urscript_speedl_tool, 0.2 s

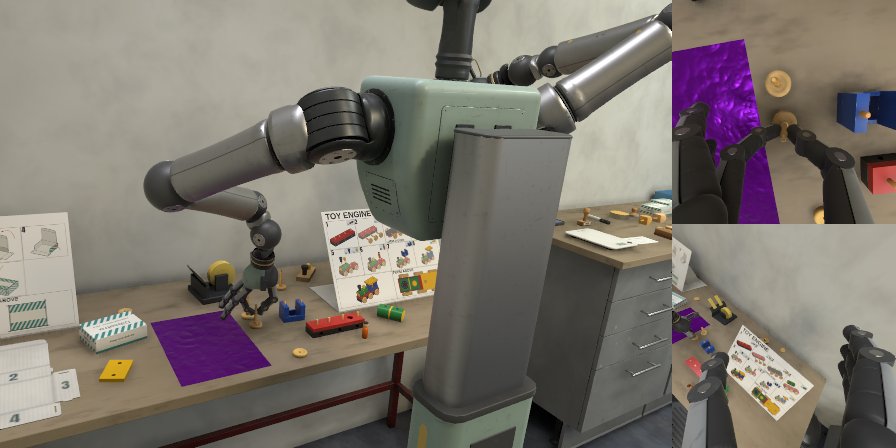R 303 73 1483, -73 48 49, 35 -36 87, 126, tips 0 -75 145, 23 74 147, 0 74 147, -23 74 147. L -169 618 1269, -10 97 20, 95 4 30, 4, tips 0 12 145, 23 -87 141, 0 -10 147, -23 -87 141. Base. Camera 669, 2 28 96, 100 -7 0

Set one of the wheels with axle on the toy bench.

speedl(in_tool([0.000, 0.000, 0.000, 0.00, 0.00, 0.00]), a=5) # right
rq_move(0) # right
set_thumb([0.000, 0.000, 0.000]) # right
set_index([0.000, 0.000, 0.000]) # right
set_middle([0.000, 0.000, 0.000]) # right
set_ring([0.000, 0.000, 0.000]) # right
speedl(in_tool([0.000, 0.000, 0.000, 0.00, 0.00, 0.00]), a=5) # left
rq_move(255) # left
set_thumb([0.000, 0.018, 0.007]) # left
set_index([0.000, 0.000, 0.000]) # left
set_middle([0.000, -0.028, 0.013]) # left
set_ring([0.000, 0.000, 0.000]) # left
set_base([0.000, 0.000, 0.00])
